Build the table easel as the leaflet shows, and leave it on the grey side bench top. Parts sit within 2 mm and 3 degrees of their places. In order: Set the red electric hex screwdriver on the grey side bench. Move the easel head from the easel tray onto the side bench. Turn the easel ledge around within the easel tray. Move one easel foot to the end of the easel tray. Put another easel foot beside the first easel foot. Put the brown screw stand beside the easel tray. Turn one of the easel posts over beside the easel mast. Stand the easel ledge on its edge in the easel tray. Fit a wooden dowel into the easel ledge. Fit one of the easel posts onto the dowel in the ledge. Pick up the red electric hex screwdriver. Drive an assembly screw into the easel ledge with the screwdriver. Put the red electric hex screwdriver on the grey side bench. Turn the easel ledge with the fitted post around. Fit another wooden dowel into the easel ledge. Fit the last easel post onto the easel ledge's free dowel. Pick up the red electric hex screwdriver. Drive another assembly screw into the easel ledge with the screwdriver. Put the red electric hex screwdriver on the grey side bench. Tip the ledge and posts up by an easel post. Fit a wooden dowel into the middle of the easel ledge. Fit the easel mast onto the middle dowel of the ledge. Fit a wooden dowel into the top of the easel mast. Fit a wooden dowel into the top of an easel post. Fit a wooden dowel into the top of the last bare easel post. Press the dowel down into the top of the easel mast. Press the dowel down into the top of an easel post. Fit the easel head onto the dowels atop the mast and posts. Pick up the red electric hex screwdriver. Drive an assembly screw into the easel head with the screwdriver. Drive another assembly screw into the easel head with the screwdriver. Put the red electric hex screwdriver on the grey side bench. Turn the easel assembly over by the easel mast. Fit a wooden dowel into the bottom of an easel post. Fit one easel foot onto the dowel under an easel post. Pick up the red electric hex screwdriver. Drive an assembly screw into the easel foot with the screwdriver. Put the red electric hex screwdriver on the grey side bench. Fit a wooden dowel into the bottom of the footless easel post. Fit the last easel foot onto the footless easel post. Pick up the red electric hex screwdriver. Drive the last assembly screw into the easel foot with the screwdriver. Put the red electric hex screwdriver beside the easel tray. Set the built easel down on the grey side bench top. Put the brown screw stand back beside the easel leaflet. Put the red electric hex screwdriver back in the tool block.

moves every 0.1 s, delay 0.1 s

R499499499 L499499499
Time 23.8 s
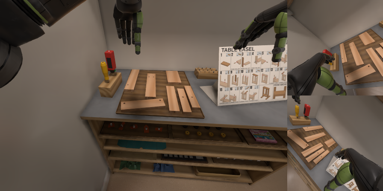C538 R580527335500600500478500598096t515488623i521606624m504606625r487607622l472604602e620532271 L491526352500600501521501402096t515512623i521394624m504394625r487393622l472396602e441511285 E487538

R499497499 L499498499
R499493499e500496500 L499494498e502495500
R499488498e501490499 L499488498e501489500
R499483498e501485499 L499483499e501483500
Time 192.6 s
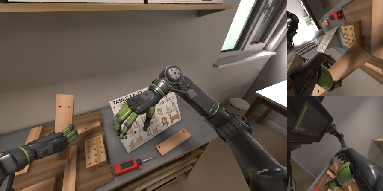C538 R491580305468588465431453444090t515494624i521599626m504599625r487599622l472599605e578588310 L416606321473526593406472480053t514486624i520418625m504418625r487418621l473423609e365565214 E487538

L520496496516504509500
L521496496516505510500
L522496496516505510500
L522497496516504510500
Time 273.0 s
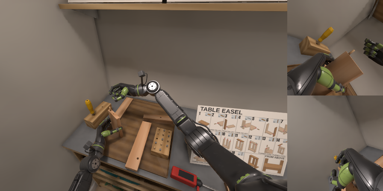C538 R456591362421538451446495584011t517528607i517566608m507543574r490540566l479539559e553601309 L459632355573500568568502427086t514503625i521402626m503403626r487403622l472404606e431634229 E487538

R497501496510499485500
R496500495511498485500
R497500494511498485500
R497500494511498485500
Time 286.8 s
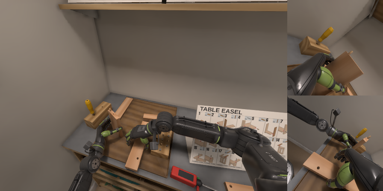C538 R490640325494600494404496529073t515503624i521590626m504592625r487591622l473588609e589596300 L458632355573500568568502427085t515503625i521402626m504403626r487403622l472404606e430634230 E487538

R500505499l499504499
R500506499
R500507499
R500507499
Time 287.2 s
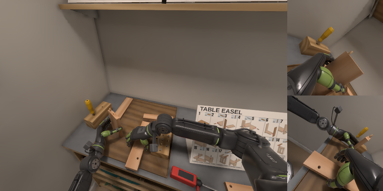C538 R490643325494600494404496529071t515504624i521590626m504590625r487591622l472591608e589597299 L458632355573500568568502427085t515503625i521402626m504403626r487403622l472404606e430634230 E487538

R500510499501500500500
R500513499
R500511499
R500507499 Lt499469501m499509500r501506501
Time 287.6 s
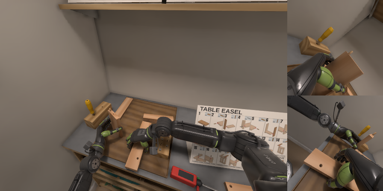C538 R490648325494600495404496529071t515504624i521590626m504590625r487591622l472592608e589599298 L458632356573500568568502427085t515503625i521402626m504403626r487403622l472404606e430634230 E487538

hold
hold
Rt500506500i500496500m500495500r500495500l500496501
Rl500495501
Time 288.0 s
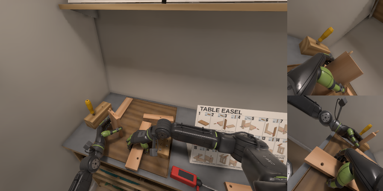C538 R490650325494600495404495529070t515504624i521590626m504590625r487590622l472592608e589599298 L458632356573500568568502427085t514503625i521402626m503403626r488403622l472404606e430634230 E487538

Rt500505500i500496500m500495500r500495500l500494500
Rt500505500i500496500m500495500r500495500l500495500
Rt500505500i500496500m500495500r500495500l500495500
Rt500499500i500496500m500495500r500495500l500495500
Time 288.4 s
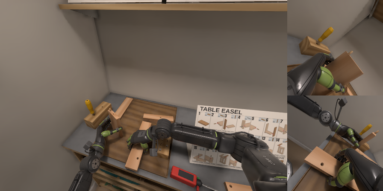C538 R490650325494600495404495529058t515511624i521584626m504583625r488583622l472583609e589599298 L458632356573500568568502427085t514503625i521402626m503403626r488403622l472404606e430634230 E487538

Rt500501500i500500499m501500500r500500499l500497500
Rt501519498i500493499m500497499r500498500l500499500
Rt503539491i500483497m500492498r500496500l500499500
Rt504551482i499474495m500486497r500493500l500497500
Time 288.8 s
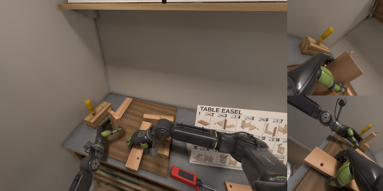C538 R490650325494600495404495529055t516512624i521582625m504582625r487582622l472581609e589599298 L458632356573500568568502427085t514503625i521402626m503403626r488403622l472404606e430634230 E487538

Rt504549483i499473495
Rt504550482i499470494m500483497r501492499l501496500
Ri500470494
Rt503550481m501483496l501496500
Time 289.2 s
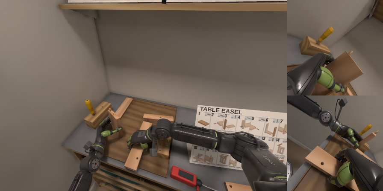C538 R490650325494600495404495529053t516513624i520582625m503582625r487582622l472579609e589599298 L458632356573500568568502427085t514503625i521402626m503403626r488403622l472404606e431634230 E487538

Rm501484496
hold
hold
Rt502544485i500475495m500486497r500494499l500497500
